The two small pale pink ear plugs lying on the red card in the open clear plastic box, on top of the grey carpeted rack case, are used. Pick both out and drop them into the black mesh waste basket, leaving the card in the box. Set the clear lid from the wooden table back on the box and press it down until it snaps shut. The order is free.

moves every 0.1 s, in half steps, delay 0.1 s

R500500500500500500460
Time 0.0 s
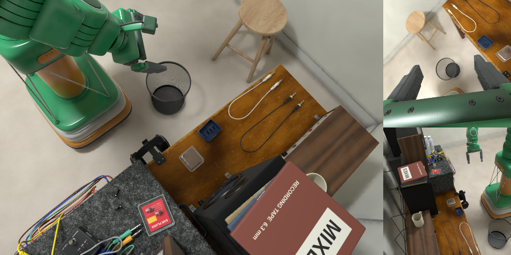C572 R493630339555576535524526406094e401540327

R500506485498508501460
R501516462496520501460
R501526441494528500500
R498532432492534500500
R500532429492536500500
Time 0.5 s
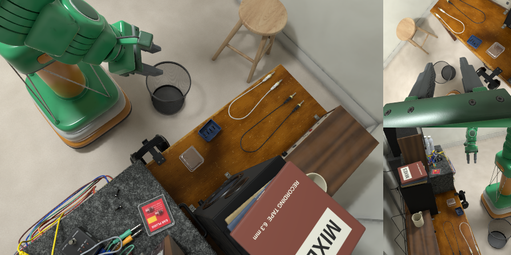C572 R493634330560577524509523403046e401540327

R499530427492536500500
R500530425492538500500
R498532425492538500500
R497532428490536501500
R496532426490536501500
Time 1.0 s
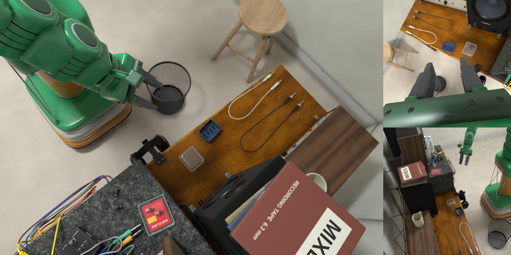C572 R493643310563578498477517404046e404542326

R496532426490538501500
R495532428492538502500
R495530428492538500500
R495530426490538501500
R495532428490536503500
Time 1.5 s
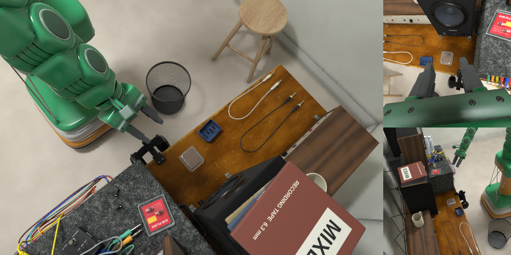C572 R492652291557577472447510416046e413546325

R495530426490538501500
R495530428492538500500
R494530431492536500500e573522507
R494532431492538500500e580526509
R493530429490538501500e576532502
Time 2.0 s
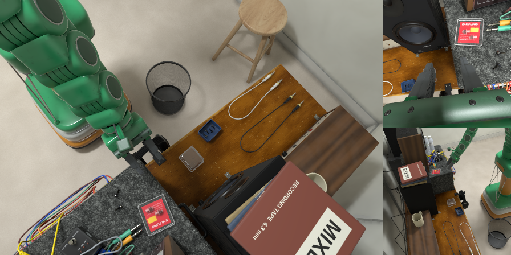C572 R490660272544575450422504437046e428551325

R493526435490534501500e566530499
R493522443492530502500e563530502
R497514463494520502500e545520505
Re523510506
R499500498
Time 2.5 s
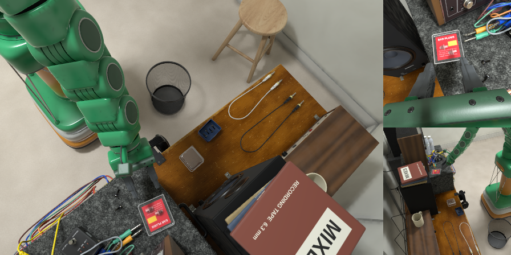C572 R489666258529572437409500458046e444558324

hold
R500500500500500500485
R505506488
R507514467499500502500
R508520452497500505500
R510524443497500505500
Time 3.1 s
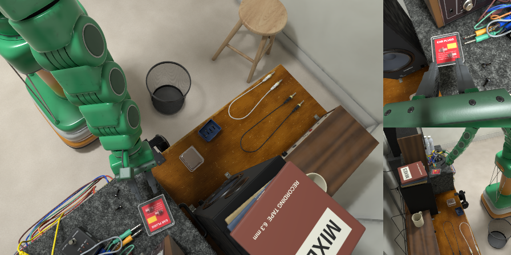C572 R490667255528572436409499458031e446560323

R510522451497500503500
R507522469
R504522484e509522483
R503522491e508520485
R503516495e503514489
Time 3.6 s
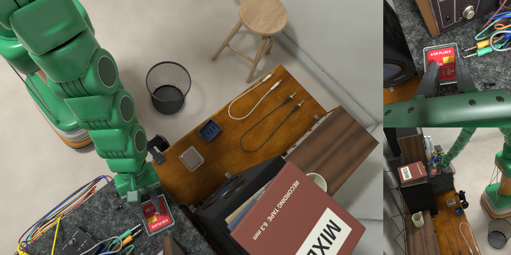C572 R492674245526572435409496458031e452567316

R501506498e500506494
Re499500498
hold
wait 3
R502498499
hold
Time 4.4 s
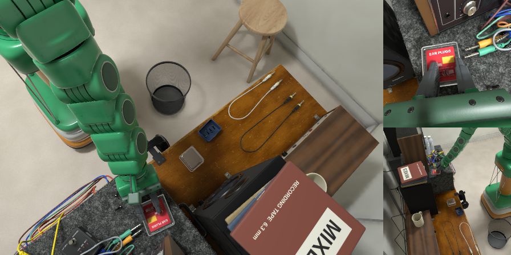C572 R492676244527571435409496458031e452569315

R500498500
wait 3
R500500500500500500496
hold
hold
R500500500500500500496
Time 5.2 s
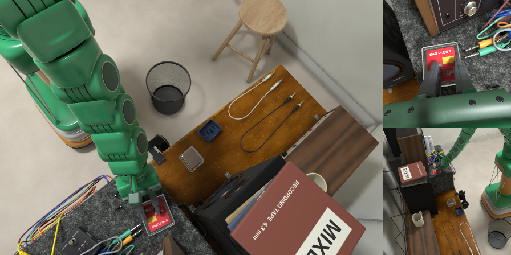C572 R492676244527571435409496458027e452569315

hold
R500500500500500500496
hold
R500498500500500500496
hold
R500500500500500500496
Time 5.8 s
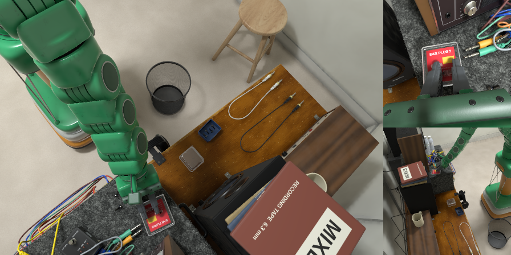C572 R492676244527571435409496458021e452569315

R500496500
R500476500
R500454500
R500448500
R500458500
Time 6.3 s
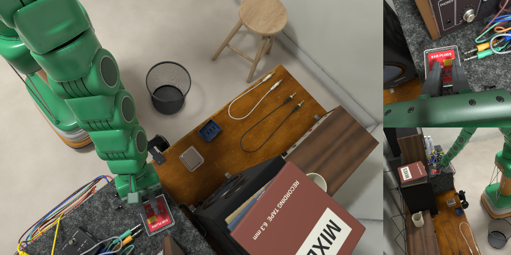C572 R492671244527571435409496458021e452566318

R500476500
hold
hold
hold
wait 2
R511498528
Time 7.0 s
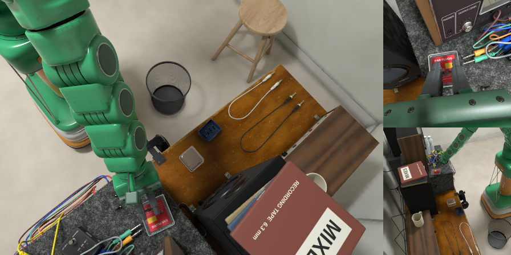C572 R492666244527571435409496458021e453562322

R523498562
R536496592
R542496611501498502500e536488592
R542502619501496502500e535492594
R541510621501496502500
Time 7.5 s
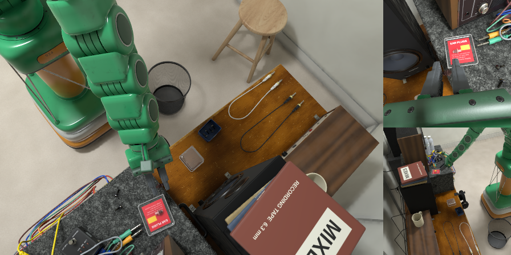C572 R499665262527571435410496458021e459560337

R541518623501494502500
R537528624501492502500e532510584
R532540622501490502500e528518571
R529548619501488502500e526524559
R526558615501486504500
